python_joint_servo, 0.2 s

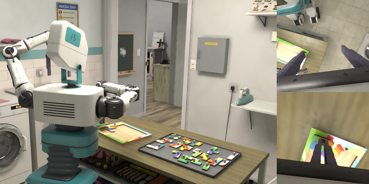R joints 91 4 -89 67 -90 92 -6, 516 11 64, 0 0 -100, 93 -36 0, 10. L joints 157 39 -116 87 139 -112 46, 356 236 406, 0 0 -100, 0 100 0, 128. Torso joints 324. Base. Camera -1274 -708 697, 95 25 -21, 26 -97 2
right.servo_j([1.590, 0.078, -1.553, 1.174, -1.564, 1.598, -0.108])
right.gripper.move(0.010)
left.servo_j([2.735, 0.680, -2.026, 1.520, 2.422, -1.961, 0.804])
left.gripper.move(0.128)
torso.move(0.324)
base.move(0.000, 0.000, 0.000)

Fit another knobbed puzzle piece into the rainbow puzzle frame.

right.servo_j([1.576, 0.083, -1.561, 1.179, -1.572, 1.585, -0.106])
right.gripper.move(0.000)
